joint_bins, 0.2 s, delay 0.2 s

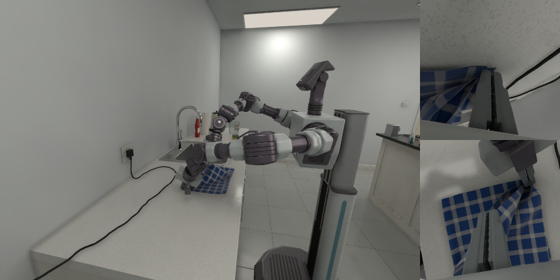R joints 114 -3 -113 80 -36 19 -85, 557 190 1018, 14 51 -85, 99 -2 15, 2. L joints 97 48 -112 82 -36 12 43, 674 245 917, 44 -44 -79, 90 14 42, 2. Torso joints 691. Camera 367 1038 1387, 20 -94 -26, -98 -21 1

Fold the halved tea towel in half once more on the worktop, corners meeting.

132 134 131 140 126 124 132 1 133 129 129 132 123 128 131 0 128
